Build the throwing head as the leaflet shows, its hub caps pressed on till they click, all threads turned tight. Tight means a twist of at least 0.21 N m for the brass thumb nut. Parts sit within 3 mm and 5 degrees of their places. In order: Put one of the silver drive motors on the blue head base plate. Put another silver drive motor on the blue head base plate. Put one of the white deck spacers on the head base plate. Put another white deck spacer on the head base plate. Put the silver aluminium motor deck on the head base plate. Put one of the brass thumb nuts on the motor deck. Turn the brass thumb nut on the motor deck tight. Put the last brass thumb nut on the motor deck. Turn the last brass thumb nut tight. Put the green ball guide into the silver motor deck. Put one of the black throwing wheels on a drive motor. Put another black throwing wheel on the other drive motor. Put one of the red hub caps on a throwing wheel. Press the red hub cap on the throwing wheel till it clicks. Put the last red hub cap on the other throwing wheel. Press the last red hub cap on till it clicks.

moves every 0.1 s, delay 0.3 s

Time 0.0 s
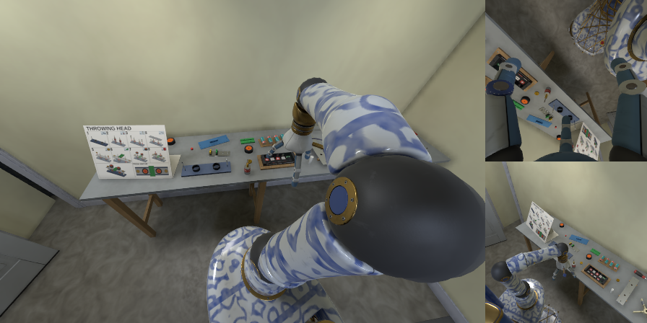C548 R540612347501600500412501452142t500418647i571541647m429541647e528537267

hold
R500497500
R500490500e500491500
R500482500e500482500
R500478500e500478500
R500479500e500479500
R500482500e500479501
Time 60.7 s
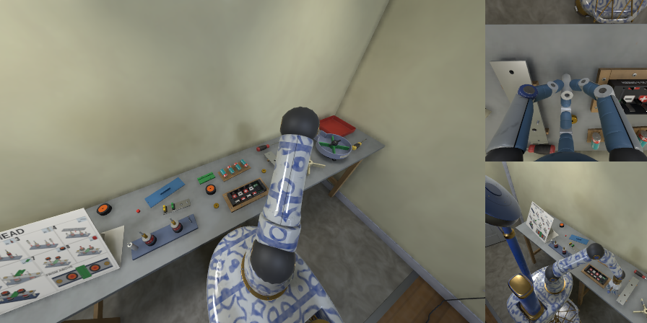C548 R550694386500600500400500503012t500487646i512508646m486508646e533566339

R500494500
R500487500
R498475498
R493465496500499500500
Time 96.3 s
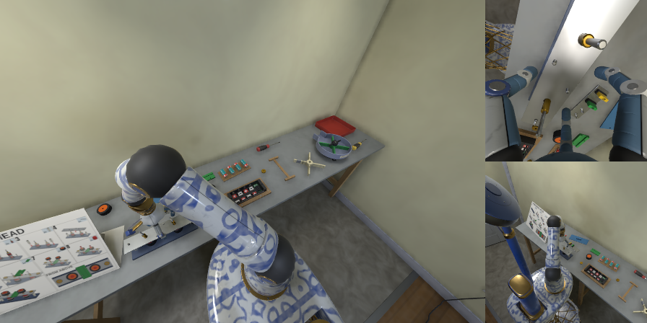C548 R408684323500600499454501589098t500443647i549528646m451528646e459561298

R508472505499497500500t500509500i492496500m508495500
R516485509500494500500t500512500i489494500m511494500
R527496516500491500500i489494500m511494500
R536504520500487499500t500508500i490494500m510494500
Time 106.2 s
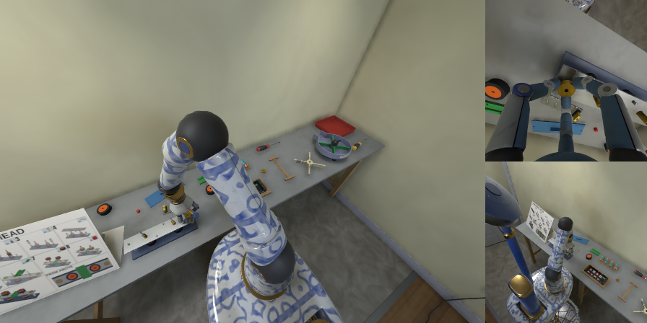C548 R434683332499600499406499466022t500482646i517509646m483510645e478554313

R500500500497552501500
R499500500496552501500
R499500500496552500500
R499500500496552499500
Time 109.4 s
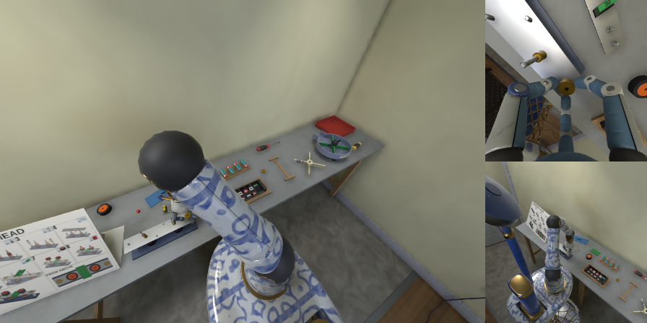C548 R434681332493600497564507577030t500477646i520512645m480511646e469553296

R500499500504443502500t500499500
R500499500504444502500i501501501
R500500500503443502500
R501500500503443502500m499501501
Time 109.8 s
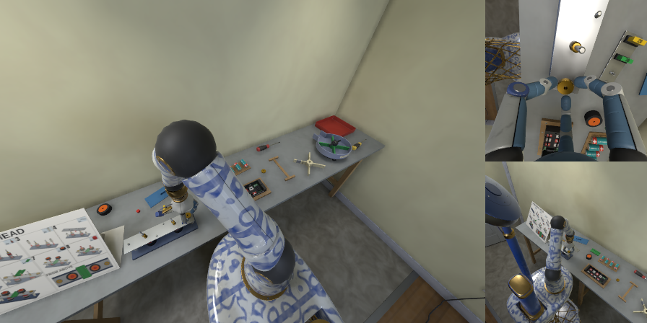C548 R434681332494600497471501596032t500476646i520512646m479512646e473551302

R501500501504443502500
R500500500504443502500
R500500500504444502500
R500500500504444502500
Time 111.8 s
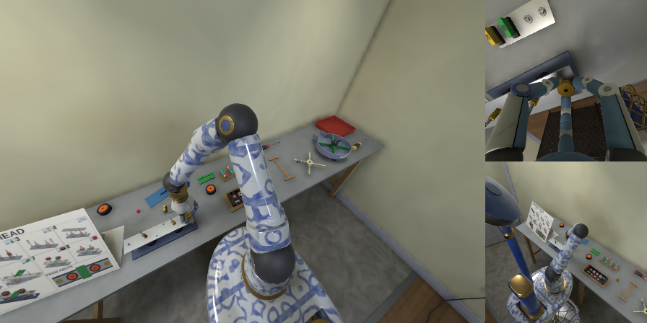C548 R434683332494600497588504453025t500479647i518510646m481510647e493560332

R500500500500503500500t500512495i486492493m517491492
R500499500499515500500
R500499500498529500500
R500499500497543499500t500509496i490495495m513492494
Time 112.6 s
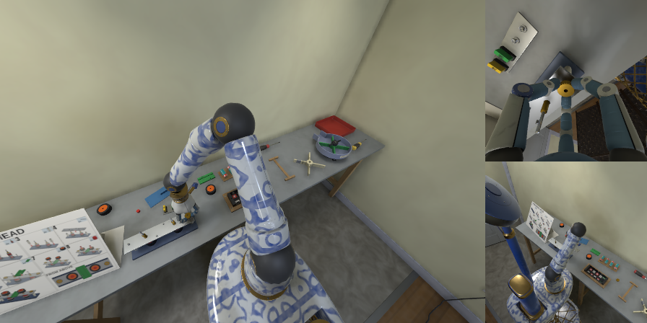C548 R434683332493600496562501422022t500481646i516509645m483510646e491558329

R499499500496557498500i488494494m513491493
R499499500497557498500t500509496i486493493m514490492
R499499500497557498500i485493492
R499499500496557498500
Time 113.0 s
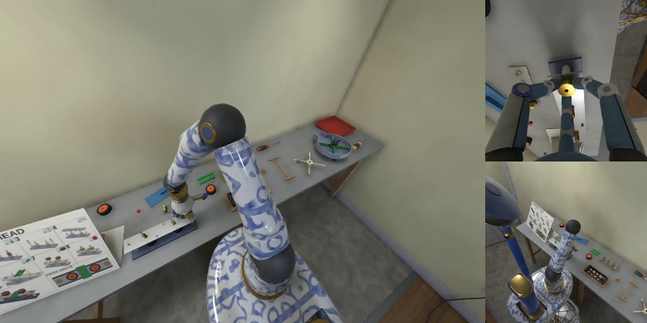C548 R434683332494600496470495405022t500481645i517509646m483511646e486555322

R499499500496557499500e489497484
R499499500496556499500
R499499500496556498500
R499499501496557498500
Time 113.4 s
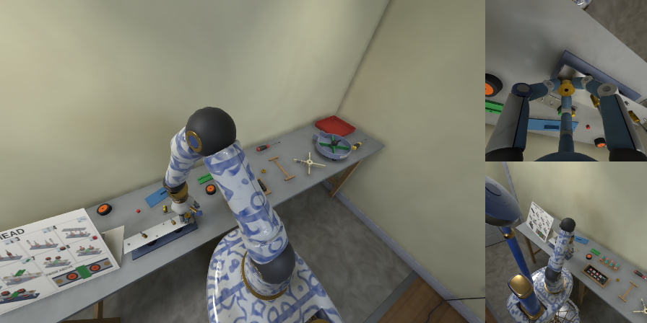C548 R434683332494600497408493462022t500481646i517509646m484510646e481553316

R499499500496557498500i484495492m513491493
R499499500496556498500
R499499500496557498500
R500499500496558498500
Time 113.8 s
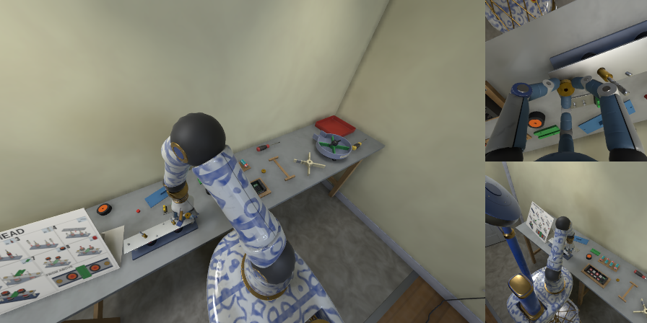C548 R434683332494600497411496546022t500480646i517508646m484509646e477552309

R500499500496557498500
R500499500496557498500
R499499499497556498500i486494492m514493493
R499500499497556498500
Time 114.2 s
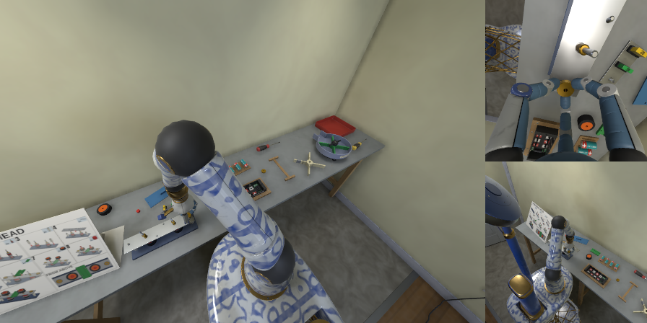C548 R434683332494600496479502598022t500480646i516509646m483509646e472552303

R500500499496557498500
R500499500496557499500i487492493m515492493e489504484
R499499499496557498500
R499500499496557498500
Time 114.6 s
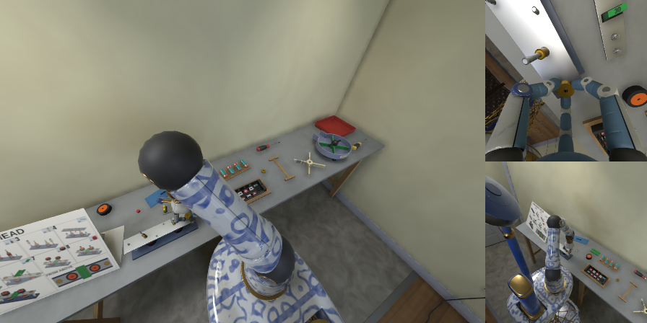C548 R434683333494600497552506585022t500481646i515510645m482510646e468553297

R499500499496557498500t500507497i490494495m511493495
R499500499496557498500t500502499i496498498m504497498
R499500499496556498500t500499500i499500500m499499500
R499500499496547498500t500498500i500501500m498500500
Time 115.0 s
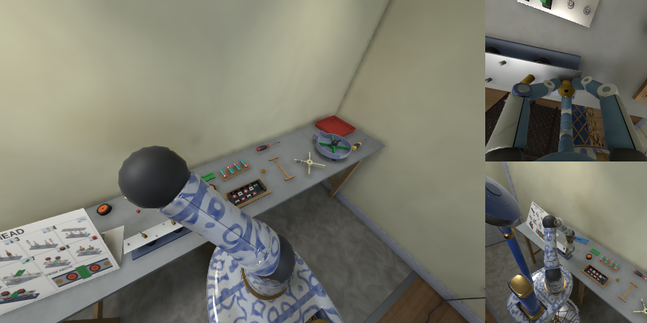C548 R434683333494600497599507515022t500482646i516509646m483511646e463555290

R500501499497533499500t500497500i500500499m498499500
R500501499499506500500t500497500i500501499m498501500
R500500498502478500500t500497500i499502499m498501500
R501499499503458501500
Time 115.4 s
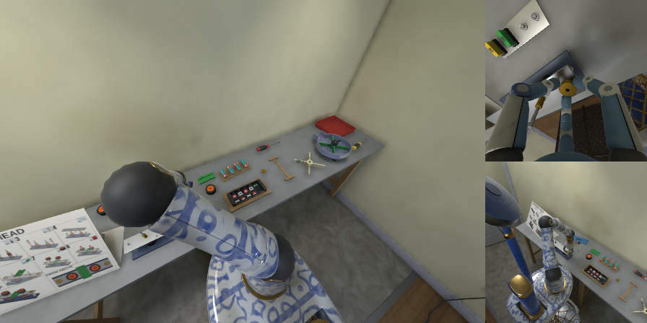C548 R434682333493600497575503434026t500480646i520510647m481511646e458558285

R501498499504447502500i498502500
R501497500504443502500
R500497500504442502500i499499500
R500498500504444502500i500499500
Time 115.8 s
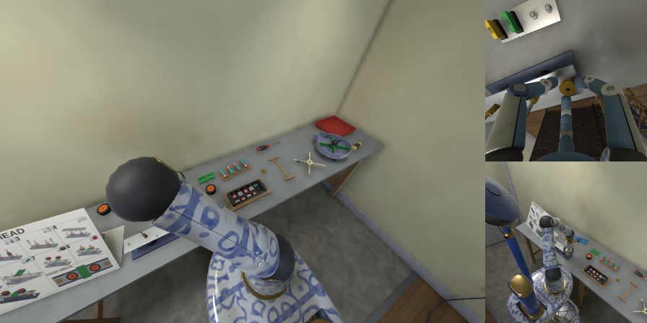C548 R434682333494600497594505467031t500477646i520512646m479512646e460557286

R500499501504444502500i501499500
R501499500504443502500
R500499500504443502500t500499500i502500500m499500500
R501499500503443502500t500499501
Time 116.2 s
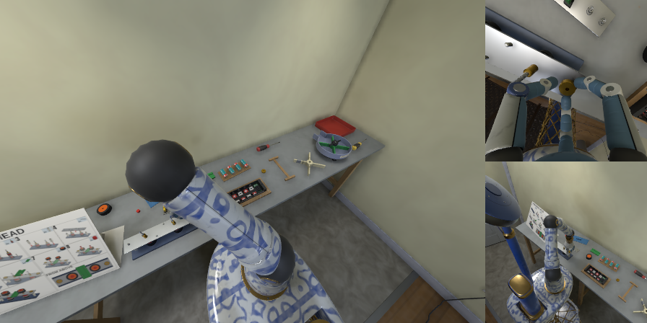C548 R434681332494600497585507552031t500477646i519512646m479512646e465554292

R500499501503444502500t500499501i501501501
R500499501504443502500
R501499500504444502500t500499500i501501500
R501499499503443502500
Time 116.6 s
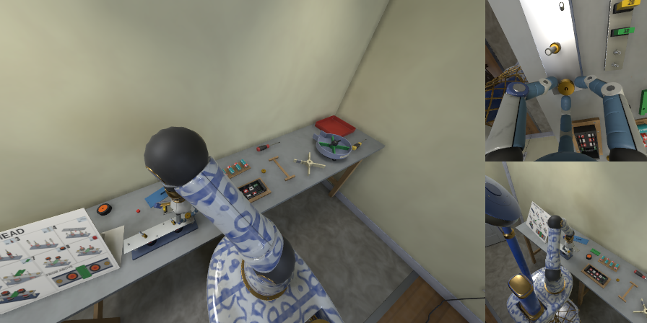C548 R434681332494600497514504599033t500476646i521512646m479512646e470552298

R500500500503443502500
R500500501504443502500
R500500500504444502500
R500500500504443502500
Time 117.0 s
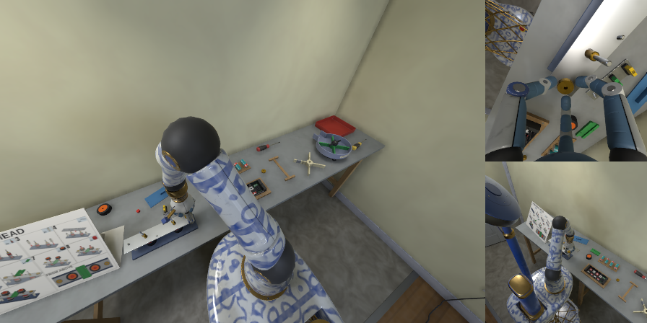C548 R434681332494600497434498575034t500475647i522513646m478512646e475551304

R501500500504443502500e508501511
R501500500503444502500
R500500500503443501500
R500501501504443502500
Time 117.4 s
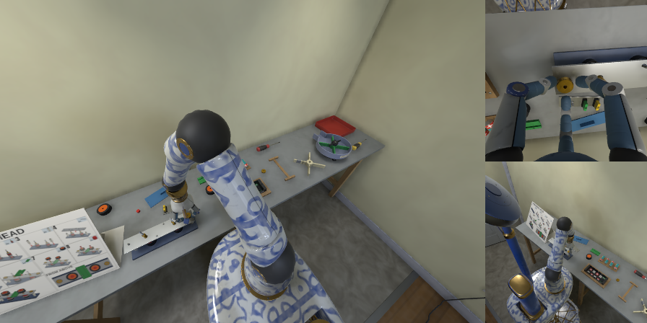C548 R434681333493600497400493498034t500475647i522513646m478512646e479552310

R500501500504443502500
R501501500504444502500
R501501500503444502500
R501501500503443502500
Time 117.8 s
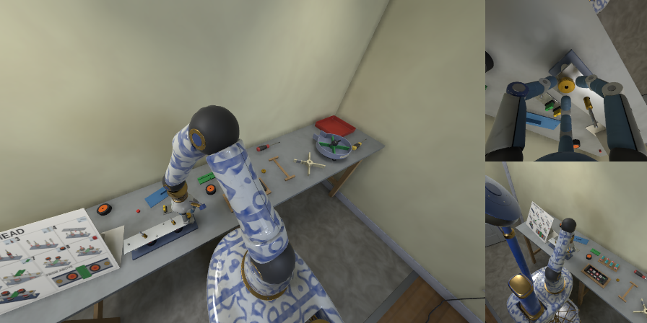C548 R434681333494600497430493429034t500475647i522513646m478512646e483553316

R500501500504444502500
R500502500504443502500
R500503500504444502500t500503500i498499500m502499500
R500502501503453502500t500505500i497498500m504498500
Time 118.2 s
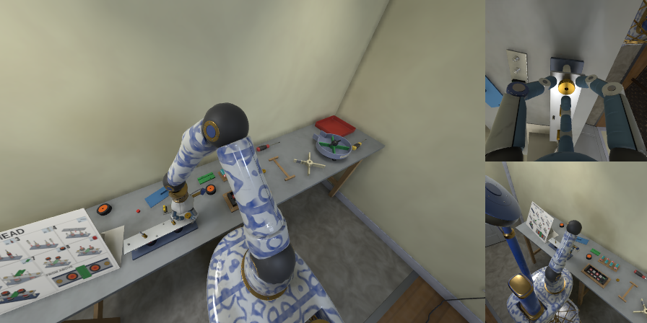C548 R434682332494600496520498402034t500475647i522513646m478512646e488555323

R501501500502464501500t500505500i497498500m504498500
R500500500501480500500i496498500m501500500
Rt500502499i497498499m504498498
Rt500506497i493496496m509495495
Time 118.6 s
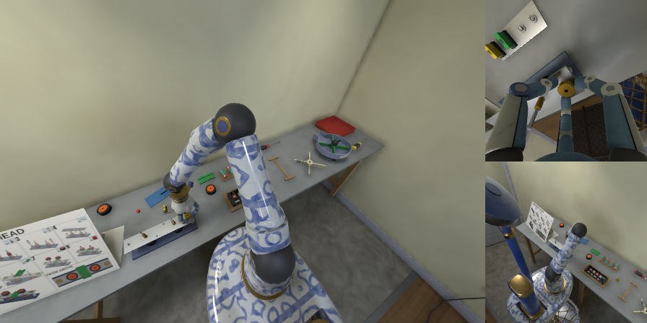C548 R434683332493600497582504443029t500478647i520512646m480511647e492559330

R501500500500500500500t500505498i495497497m509495496
Rt500503498i496498498m507496497
R500499500500503500500t500505498i495497498m509495496
R500499500499515500500t500506497i493496497m510494495
R501499500498529500500i494497498m509495496
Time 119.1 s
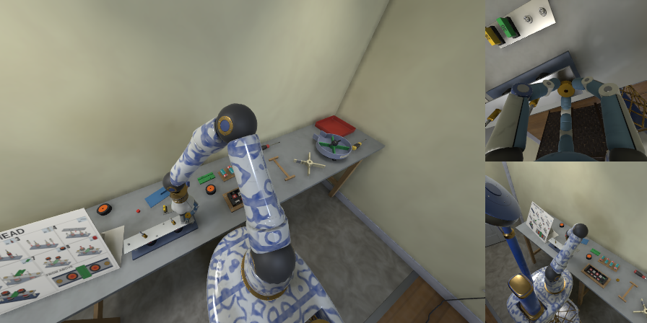C548 R434683333494600497588504453023t500481646i517509645m482510646e493560332

R501498500497543499500m509494496e490490484
R500499500497552498500i493497497
R500499500497556498500t500507497i491497496m511493495
R500498500496557498500t500508497i489496495m512491494
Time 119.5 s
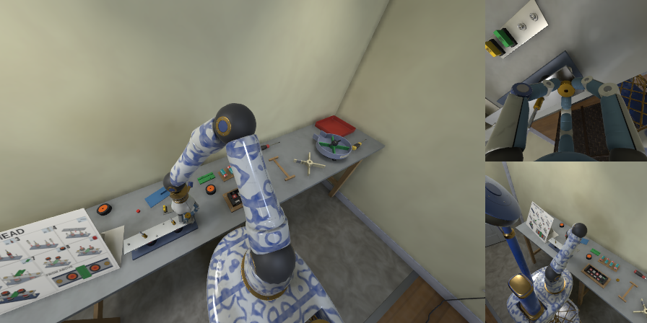C548 R434683332493600496575503434023t500481645i517509645m482511646e492559330

R500499500496556498500i489495494m513491493
R500499500496557498500
R499499500496558498500i488495494
R499499500496558498500m512491493
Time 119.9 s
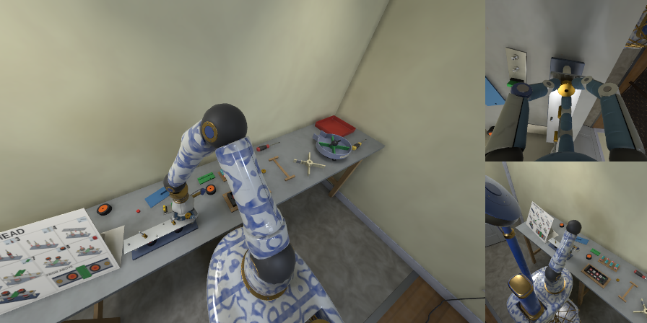C548 R434683332493600497503497400022t500482645i517509645m483511646e486555323

R499499500497557498500
R499499500497556498500
R499499500496557498500
R499499500496558499500
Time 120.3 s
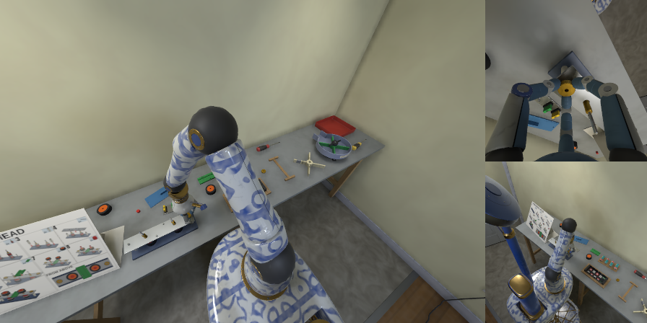C548 R434683332494600496425493434022t500482645i517509645m483510646e482554316

R499499500496557499500
R499499500496557498500
R499499500496557498500
R499499500496557498500t500509496i488496494m511492494
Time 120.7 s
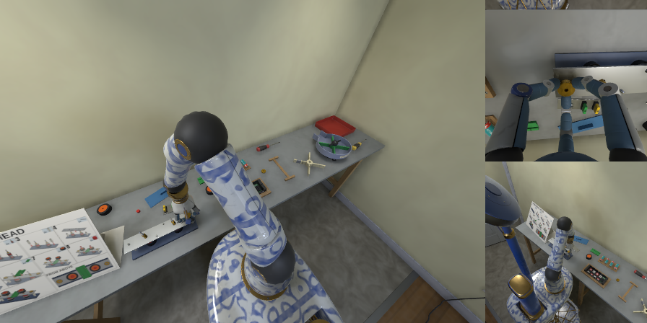C548 R434683332494600497401494515022t500481646i517509645m483510645e477553310

R500499500496557499500
R500499500496556499500
R500499500496556498500e488502483
R499499500496557498500
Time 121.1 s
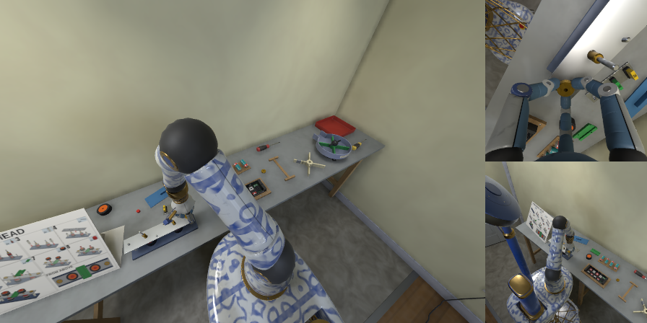C548 R434683332494600497448500586022t500480646i516509645m483509645e473553304

R499499499496557498500
R500500499496557498500
R500500500496557498500
R500499499496556498500
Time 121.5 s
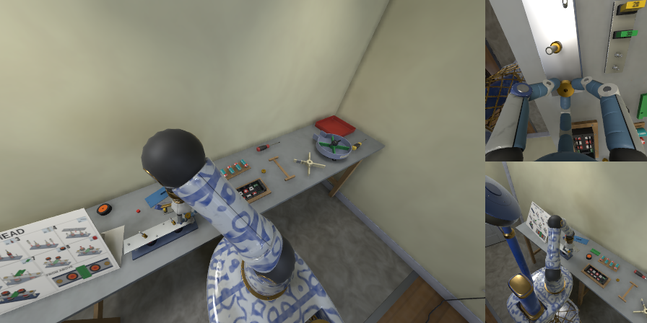C548 R434683333494600497532505595022t500481646i516509645m482509646e468553298

R499500499496557498500i490494495m513493494
R499500499496557498500t500507497i493496496m510494495
R499500499496556498500t500502499i497498499m503497499
R500500499496555498500t500499500i499500500m499499500
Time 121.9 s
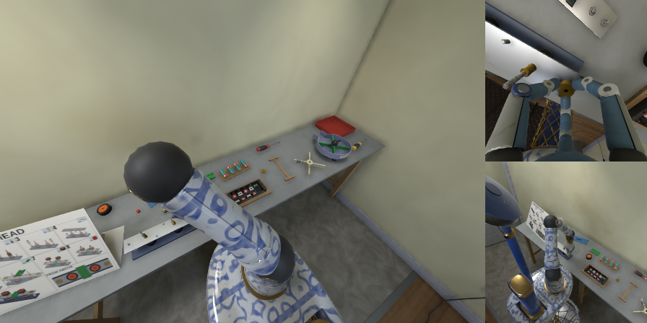C548 R434683333494600497593507537022t500481646i516510645m482509646e463555292

R500500499496548498500t500498500i499500500m498499500
R500500499497534499500t500497500i500501499m498499499
R500501499499506500500t500497500i500501499m498500499
R501501498501477500500i498502499
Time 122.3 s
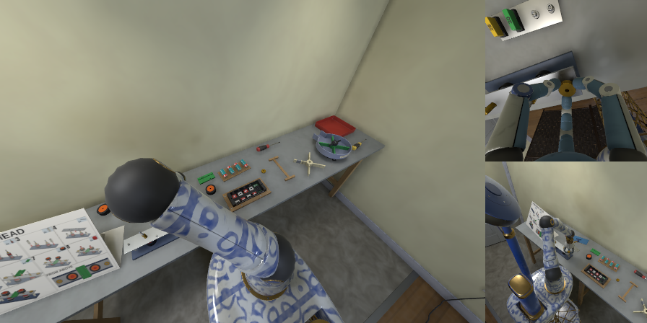C548 R434683333493600497588505453024t500481645i518510645m482511646e459558285

R501499499503457501500
R501498500504447502500e510493510
R501497500504443502500i498500499
R500498500504443502500
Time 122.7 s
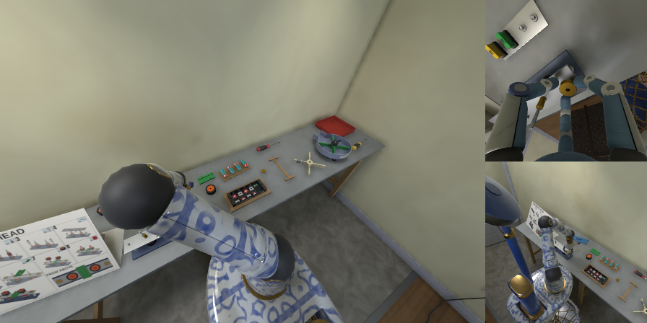C548 R434683333493600497581503442029t500478646i520511645m480511645e458558285

R500498500504443502500
R500498500504443502500i499499500
R500498500504443502500
R501499500504443502500t500499501i502499501m499501501
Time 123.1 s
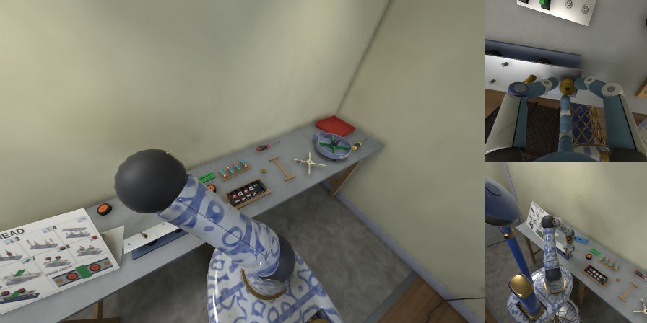C548 R434682333494600497597507522029t500478646i518513645m479511645e463555290

R501499501504443503500t500498501i503500502
R501499501504443502500
R500499500504443502500i502501501
R500499499503443502500t500499500m500501500
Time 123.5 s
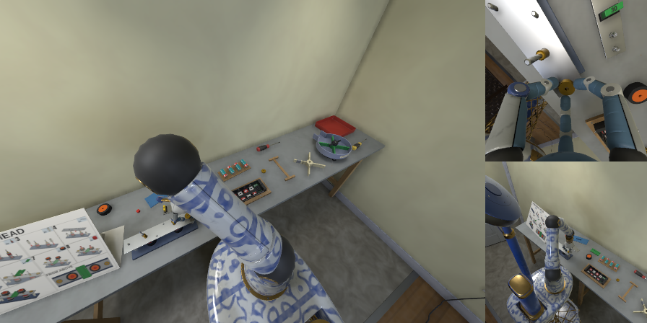C548 R434681332494600497555506583029t500478646i518512645m479511645e468553296

R501500500503443502500
R500500501504443502500i501500500
R500500501504444502500
R500500500504444502500
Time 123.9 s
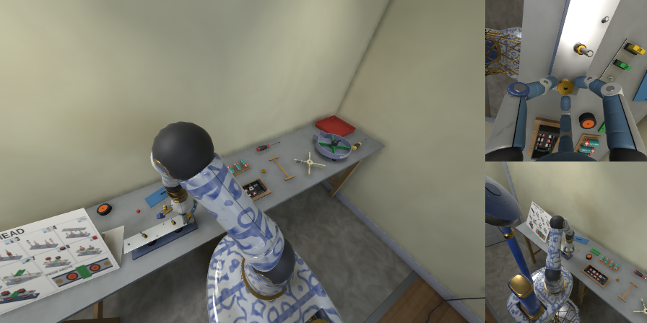C548 R434681332493600497461500592033t500476646i521512646m478512646e473552302

R501500500504443502500
R501500500504443502500
R500500500504443502500
R500500500504444501500
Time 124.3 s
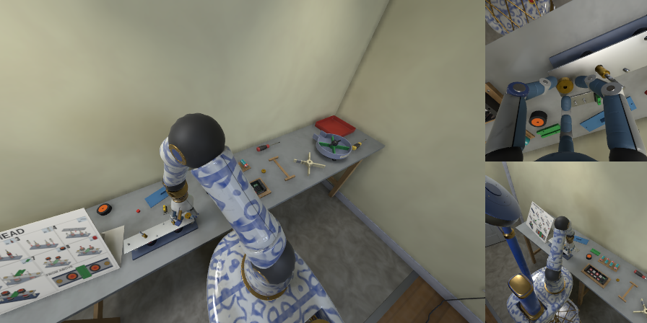C548 R434681332493600497405495530034t500475646i522512646m479513646e477552308

R501501500504444501500
R501501500504443502500
R500501500503443502500
R500501500503444502500
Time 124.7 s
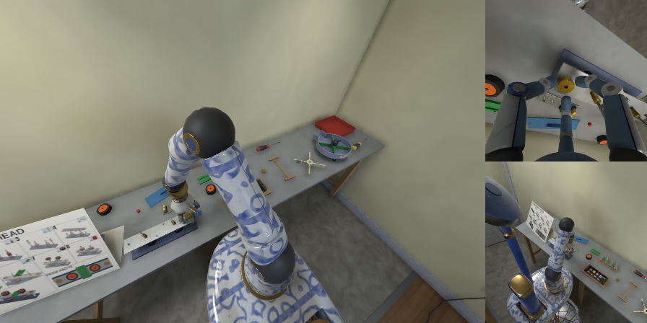C548 R434681332494600497416493446034t500475646i522512646m479513646e481552314

R500501501504443502500e509505513
R501501500504443502500
R500502500504443502500
R500503501504445502500t500502500i498499500m501499500
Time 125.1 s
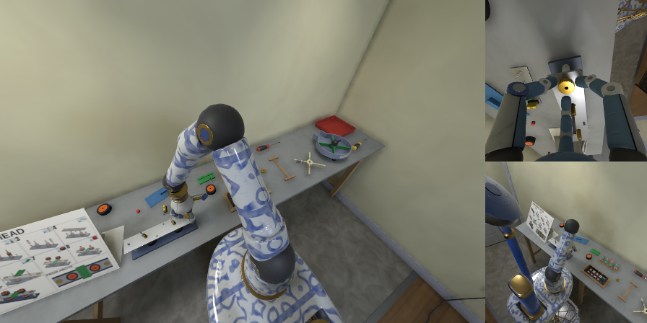C548 R434682332493600496487496401034t500475646i522512646m479513646e486554321

R500502500503453501500t500505500i496498500m503498500
R501500499502463501500i496498500
R500500500501480501500m503498500
Rt500503499i496498498m504498499
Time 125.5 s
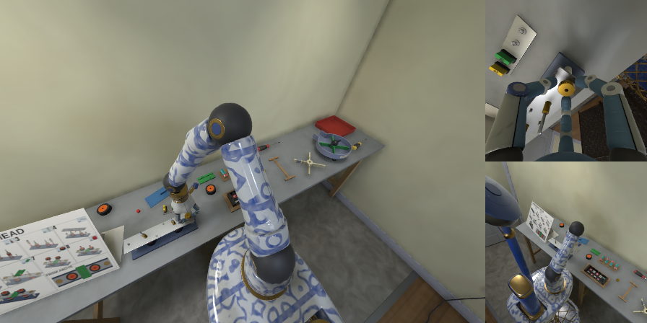C548 R434683333493600497567502426033t500476646i521512646m479512646e490557327

Rt500507497i491495496m509495496
Rt500508496i490494495m510494495
R501499500500503500500t500507497
R501499500499515500500i491495496m510494496
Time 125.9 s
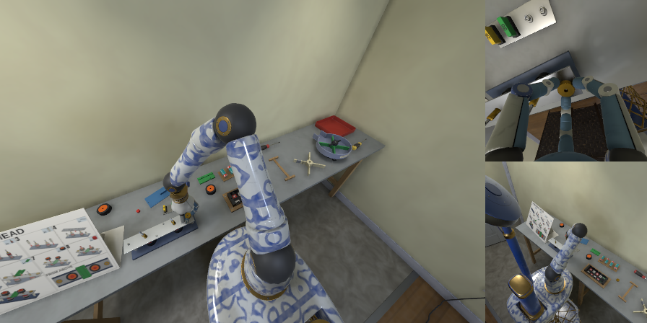C548 R434683332494600497588504453025t500480646i518510646m481511646e492559331

R501499500498529499500
R500499500497543498500t500508497m510494495
R500499500497553498500i490495496m511494495
R500499500497556498500t500509496i488494494m512492493
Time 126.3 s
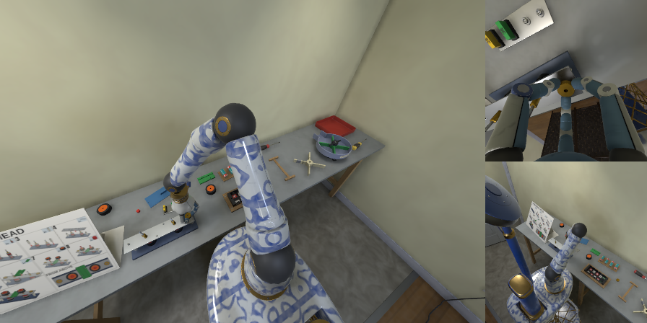C548 R434683332493600497583504445022t500481646i516509646m482510646e492559330

R500499500496557498500t500510496i486493493m514491493
R500499500496557498500
R500499500497557498500m513491493
R499499500497557498500t500509496e487495482
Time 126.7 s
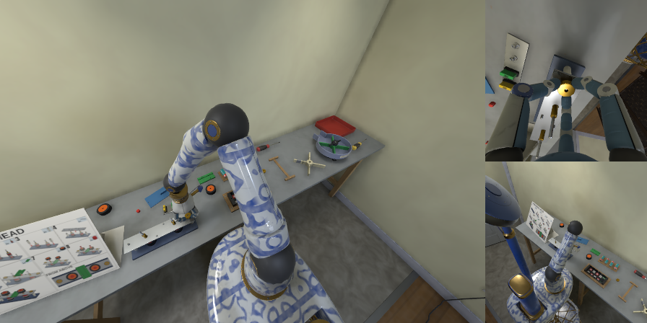C548 R434683332494600497524498403022t500482646i516509646m483511646e487556324

R499499500496557499500t500508497i487494494m511491494
R499499500496557499500t500507497i488495494m510492494
R499499500496557498500t500507497i488496494m508492495
R499499500496557498500t500506497i489497495m507493496
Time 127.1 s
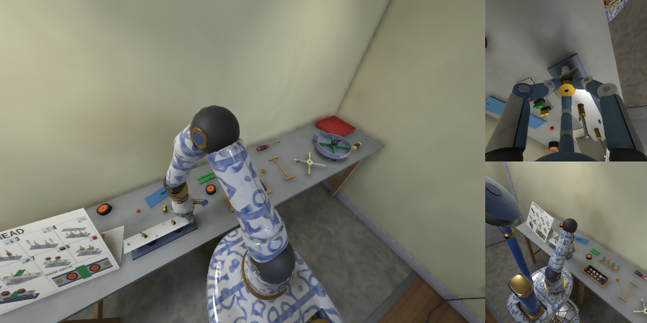C548 R434683332494600497441494419022t500482646i517509646m483511646e482554317

R499499500496557498500
R499500501496557498500t500507497i489496495m508494496
R499500501496557498500t500510496i486494493m511493494
R500499500496557499500i485494493m512492494
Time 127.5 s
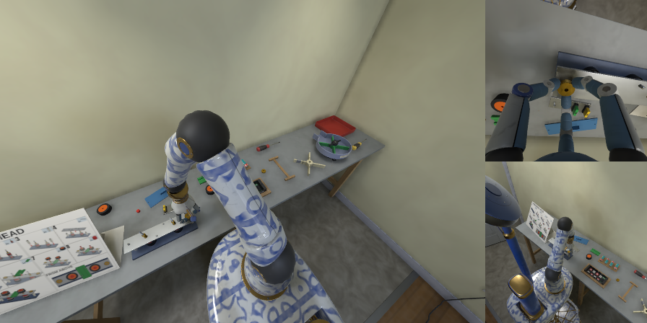C548 R434683332494600497400494494022t500481646i517509646m483510646e478553311

R500500500496556499500t500511495i485494492
R500500500496557498500e487501484
R500499500496556498500i486494493m511493494
R499500500496557498500
